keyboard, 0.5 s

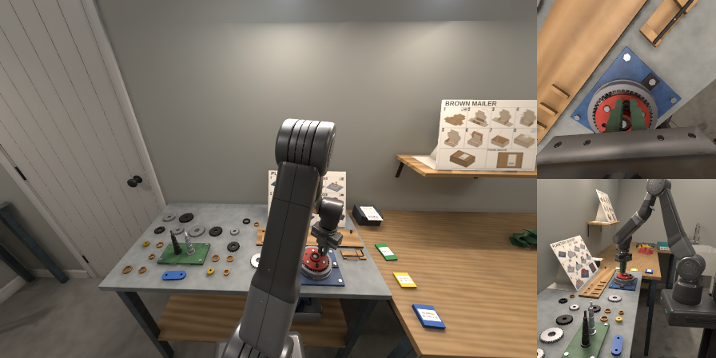R 226 628 508, 0 100 0, 70 1 -71, 11. Base. Camera 1553, 0 48 87, 100 0 0

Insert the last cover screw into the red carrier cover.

> d2 r7 w2 z10
